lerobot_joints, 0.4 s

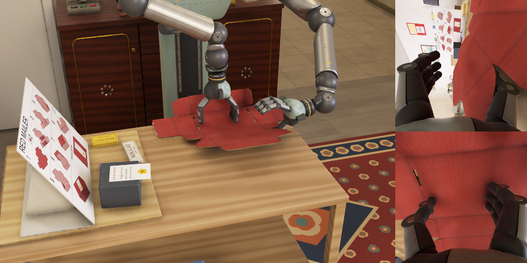R joints 95 12 -115 97 -65 2 85, 484 -25 19, 1 1 -100, 2 100 1, 100, tips 0 -60 145, 23 58 146, 0 58 146, -23 58 146. L joints 59 38 -90 60 -4 60 55, 637 87 71, 9 -99 -10, -1 10 -99, 82, tips 0 52 145, 23 -48 147, 0 -48 147, -23 -48 147. Torso joints 691. Base. Camera 2059 -471 934, -84 20 -51, 24 97 -2
{"right_j1.pos": 95.1, "right_j2.pos": 11.7, "right_j3.pos": -115.4, "right_j4.pos": 96.5, "right_j5.pos": -64.6, "right_j6.pos": 1.8, "right_j7.pos": 85.3, "right_grip.pos": 79, "right_thumb_x.pos": 0.0, "right_thumb_y.pos": -59.9, "right_thumb_z.pos": 144.7, "right_index_x.pos": 23.0, "right_index_y.pos": 57.7, "right_index_z.pos": 146.3, "right_middle_x.pos": 0.0, "right_middle_y.pos": 57.6, "right_middle_z.pos": 146.5, "right_ring_x.pos": -23.0, "right_ring_y.pos": 58.3, "right_ring_z.pos": 146.5, "left_j1.pos": 58.9, "left_j2.pos": 37.8, "left_j3.pos": -90.1, "left_j4.pos": 60.0, "left_j5.pos": -4.1, "left_j6.pos": 60.0, "left_j7.pos": 55.2, "left_grip.pos": 65, "left_thumb_x.pos": 0.0, "left_thumb_y.pos": 51.8, "left_thumb_z.pos": 144.7, "left_index_x.pos": 23.0, "left_index_y.pos": -47.9, "left_index_z.pos": 146.7, "left_middle_x.pos": 0.0, "left_middle_y.pos": -47.7, "left_middle_z.pos": 146.8, "left_ring_x.pos": -23.0, "left_ring_y.pos": -47.7, "left_ring_z.pos": 146.8, "t1.pos": 691.3, "forward.pos": 0.0, "left.pos": 0.0, "turn_left.pos": 0.0}

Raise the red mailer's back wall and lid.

{"right_j1.pos": 94.4, "right_j2.pos": 11.5, "right_j3.pos": -116.0, "right_j4.pos": 96.2, "right_j5.pos": -64.2, "right_j6.pos": 1.2, "right_j7.pos": 85.2, "right_grip.pos": 79, "right_thumb_x.pos": 0.0, "right_thumb_y.pos": -59.6, "right_thumb_z.pos": 145.0, "right_index_x.pos": 23.0, "right_index_y.pos": 58.2, "right_index_z.pos": 146.4, "right_middle_x.pos": 0.0, "right_middle_y.pos": 58.4, "right_middle_z.pos": 146.8, "right_ring_x.pos": -23.0, "right_ring_y.pos": 58.5, "right_ring_z.pos": 146.5, "left_j1.pos": 62.7, "left_j2.pos": 41.1, "left_j3.pos": -96.3, "left_j4.pos": 65.8, "left_j5.pos": -1.0, "left_j6.pos": 61.7, "left_j7.pos": 43.4, "left_grip.pos": 61, "left_thumb_x.pos": 0.0, "left_thumb_y.pos": 46.4, "left_thumb_z.pos": 144.6, "left_index_x.pos": 23.0, "left_index_y.pos": -48.2, "left_index_z.pos": 146.7, "left_middle_x.pos": 0.0, "left_middle_y.pos": -48.1, "left_middle_z.pos": 146.8, "left_ring_x.pos": -23.0, "left_ring_y.pos": -48.1, "left_ring_z.pos": 146.8, "t1.pos": 690.5, "forward.pos": 0.0, "left.pos": 0.1, "turn_left.pos": 0.0}
